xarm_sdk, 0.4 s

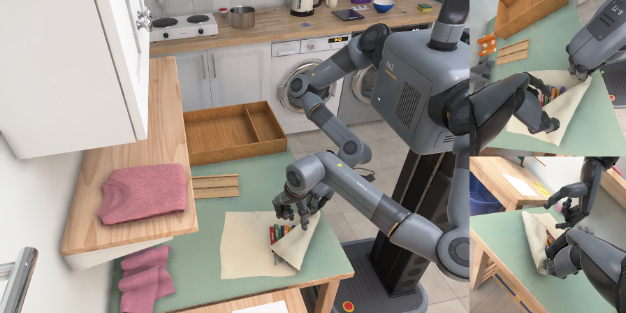R 340 58 876, 10 3 -99, 96 28 11, 0, tips 17 48 120, 24 57 125, 6 51 122, -14 43 57. L 439 134 926, -17 34 -92, -41 83 38, 31, tips 17 -14 124, 26 -79 125, 6 -44 75, -13 -40 67. Base. Camera 681 720 1699, -9 -76 -64, -99 16 -5
right.set_servo_cartesian([340.3, 58.0, 875.9, 173.9, 0.0, 106.2])
right.set_gripper_position(0)
right.move_thumb(17.0, 47.7, 120.1)
right.move_index(24.4, 57.1, 124.6)
right.move_middle(5.6, 51.1, 121.7)
right.move_ring(-13.5, 42.6, 56.7)
left.set_servo_cartesian([438.8, 133.7, 925.9, 157.5, 0.0, -153.5])
left.set_gripper_position(277)
left.move_thumb(16.9, -13.7, 123.6)
left.move_index(26.5, -79.0, 124.9)
left.move_middle(5.6, -44.0, 74.5)
left.move_ring(-13.1, -40.5, 66.8)
base.move(0.0, 0.0, 0.0)

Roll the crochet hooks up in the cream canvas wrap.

right.set_servo_cartesian([340.2, 58.0, 875.9, 173.9, -0.1, 106.2])
right.move_thumb(20.1, 62.7, 112.9)
right.move_index(23.5, 44.0, 119.5)
right.move_middle(5.6, 45.7, 118.6)
right.move_ring(-13.4, 42.7, 56.6)
left.set_servo_cartesian([437.7, 122.7, 921.7, 155.2, -0.5, -156.5])
left.set_gripper_position(278)
left.move_thumb(17.0, -13.6, 123.6)
left.move_index(26.5, -79.9, 125.1)
left.move_middle(5.6, -43.8, 74.9)
left.move_ring(-13.1, -40.9, 66.7)
